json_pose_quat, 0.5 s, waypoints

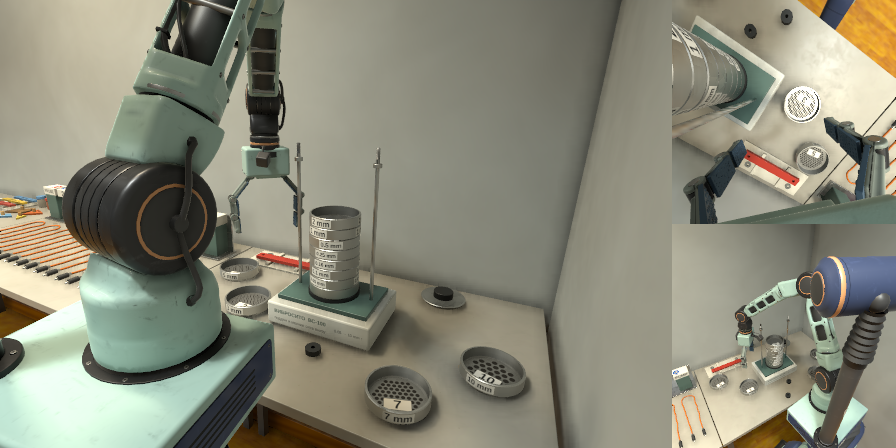R 477 118 195, 0 0 -100, -67 74 0, 126. Base. Camera -240 -299 465, 90 31 -31, 33 -94 2
{"arm": {"position": [0.477, 0.118, 0.195], "rotation": [0.002, 0.359, -0.933, -0.001], "gripper": 0.126}, "base": [0.000, 0.000, 0.000]}

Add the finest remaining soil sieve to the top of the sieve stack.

{"arm": {"position": [0.434, 0.155, 0.046], "rotation": [0.001, 0.334, -0.943, -0.001]}}
